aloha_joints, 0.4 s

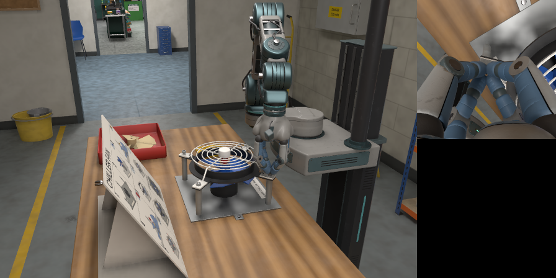R joints 14 -87 12 109 0 58 149, 323 301 125, 0 0 -100, 25 -97 0, 5, tips 0 -12 157, 12 0 157, 0 12 158, -12 0 157. Torso joints 597. Base. Camera 723 1159 597, -23 -90 -38, -97 25 -1
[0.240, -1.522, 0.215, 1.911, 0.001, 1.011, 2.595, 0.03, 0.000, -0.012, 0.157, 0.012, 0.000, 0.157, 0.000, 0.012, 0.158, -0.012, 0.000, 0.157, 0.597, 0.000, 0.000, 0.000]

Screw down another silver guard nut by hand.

[0.228, -1.504, 0.208, 1.912, -0.005, 1.019, 1.686, 0.03, 0.000, -0.012, 0.157, 0.011, 0.000, 0.157, 0.000, 0.012, 0.157, -0.012, 0.000, 0.157, 0.597, 0.000, 0.000, 0.000]
